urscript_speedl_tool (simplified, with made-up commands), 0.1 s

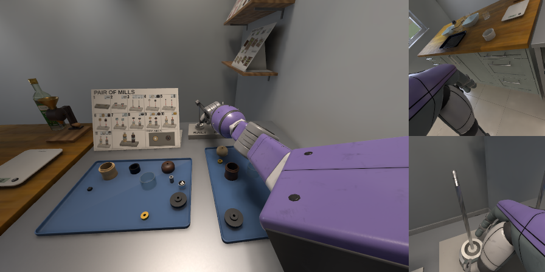R -21 382 780, -54 77 34, 52 -1 85, 29, tips 15 16 125, 16 76 125, 6 45 64, -10 42 57. L -500 207 -328, 0 100 0, 78 0 -62, 96, tips 15 12 123, 21 -106 124, 4 -106 125, -13 -107 122. Base. Head -52 31. Camera 1343, 0 51 86, 100 0 0

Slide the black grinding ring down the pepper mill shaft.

right: speedl(in_tool([0.001, -0.010, -0.117, 0.00, 0.00, 0.00]), a=5)
right: rq_move(166)
right: set_thumb([0.000, 0.000, 0.000])
right: set_index([0.000, 0.000, 0.000])
right: set_middle([0.000, 0.003, 0.011])
right: set_ring([0.000, -0.007, 0.012])
left: speedl(in_tool([0.000, 0.000, 0.000, 0.00, 0.00, 0.00]), a=5)
left: rq_move(0)
left: set_thumb([0.000, 0.000, 0.000])
left: set_index([0.000, 0.000, 0.000])
left: set_middle([0.000, 0.000, 0.000])
left: set_ring([0.000, 0.000, 0.000])
set_base([0.000, 0.000, 0.00])
set_head([0.00, 0.00])
